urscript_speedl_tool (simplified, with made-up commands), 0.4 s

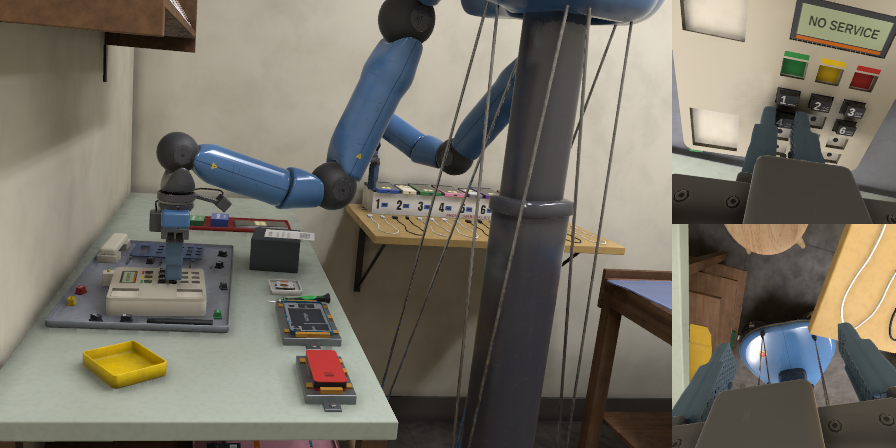R 90 305 2006, 0 100 0, 83 0 56, 94. L -273 381 1254, 0 100 0, -22 0 98, 16. Base. Camera 441, 2 21 98, 100 -8 0

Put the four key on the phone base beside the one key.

right: speedl(in_tool([0.000, 0.000, 0.000, 0.00, 0.00, 0.00]), a=5)
right: rq_move(0)
left: speedl(in_tool([-0.001, -0.002, 0.006, 0.00, 0.00, 0.00]), a=5)
left: rq_move(184)
set_base([0.000, 0.000, 0.000])
